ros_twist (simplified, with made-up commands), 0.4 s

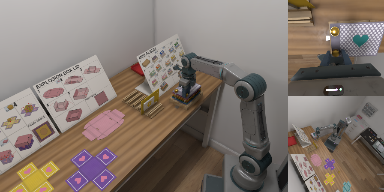R 434 -302 103, 1 0 -100, -39 -92 -1, 36. Base. Camera 363 725 924, 24 -74 -63, -96 -27 -5

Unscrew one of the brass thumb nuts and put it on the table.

twist: {linear: {x: 0.000, y: 0.000, z: 0.000}, angular: {x: 0.00, y: 0.00, z: 0.27}}
gripper: {position: 0.018}
cmd_vel: {linear: {x: 0.000, y: 0.000}, angular: {z: 0.000}}
